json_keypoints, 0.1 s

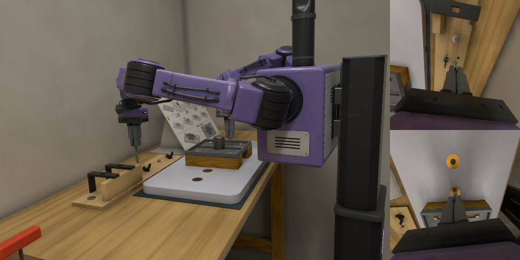R 371 -161 92, 0 1 -100, -96 -28 0, 6. L 584 149 115, 0 0 -100, 99 12 0, 6. Base. Camera -186 945 363, 54 -82 -20, -84 -54 -6
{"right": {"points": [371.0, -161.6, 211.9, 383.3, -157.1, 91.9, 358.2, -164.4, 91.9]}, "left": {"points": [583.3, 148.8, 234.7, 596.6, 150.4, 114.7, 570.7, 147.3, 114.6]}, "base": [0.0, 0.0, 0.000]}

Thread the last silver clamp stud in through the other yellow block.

{"right": {"points": [371.0, -159.4, 211.8, 380.5, -162.4, 91.8, 362.1, -154.6, 91.8]}, "left": {"points": [536.6, 137.8, 245.5, 545.3, 143.7, 125.6, 528.5, 132.4, 125.5]}, "base": [0.1, 0.0, 0.000]}
